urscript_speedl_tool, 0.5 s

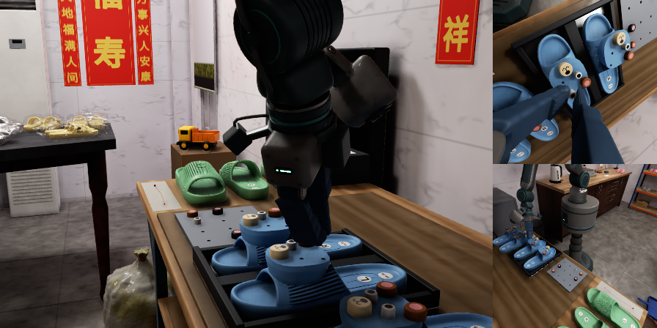R 80 199 551, 17 92 36, 40 -40 83, 10. Camera 322, 0 22 98, 100 0 0

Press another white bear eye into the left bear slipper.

speedl(in_tool([0.014, -0.028, 0.023, 0.00, 0.00, 0.00]), a=5)
rq_move(233)
